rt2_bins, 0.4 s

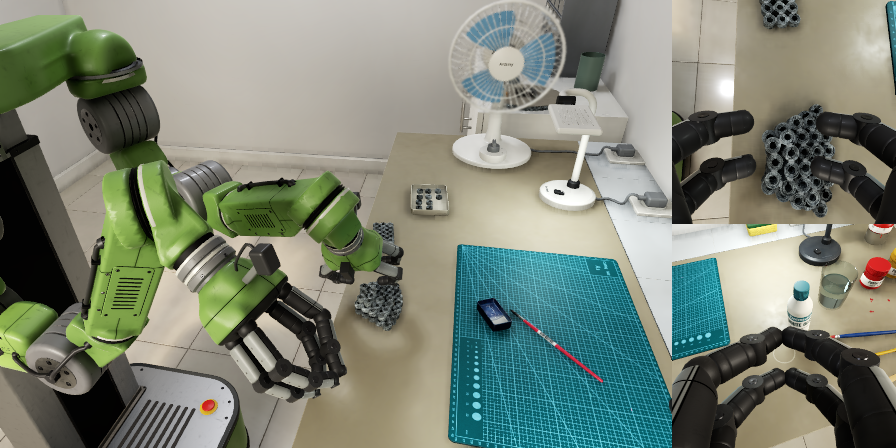R 599 -253 191, 76 -22 -62, -28 -96 -1, 0, tips 18 -7 146, 18 6 146, -18 7 146, -18 -6 146. L 585 87 54, 13 53 -84, 99 -3 14, 41, tips 18 29 130, 18 -28 130, -18 -28 130, -18 28 130. Camera 707 -561 589, -22 81 -55, 97 23 -5

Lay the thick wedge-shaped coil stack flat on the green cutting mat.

0 128 128 128 128 128 128 255 128 128 128 128 128 128 128 128 128 128 128 128 129 128 120 126 129 132 172 128 128 128 128 128 128 128 128 128 128 128 128
